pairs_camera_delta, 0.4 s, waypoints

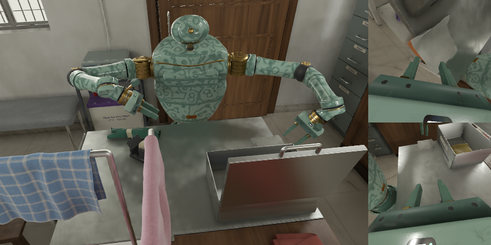R -117 -36 1024, 84 47 28, 3 47 -88, 40. L 462 71 1093, -55 64 53, -64 -74 23, 50. Base. Camera 769, -3 -81 -59

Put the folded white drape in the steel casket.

R: position x=+0 y=+0 z=+0 | L: position x=+11 y=+9 z=+8 rotation rx=+7.0 ry=-24.3 rz=+0.0 grip=-4 | base forward=+0 left=+0 turn_left=+0.0
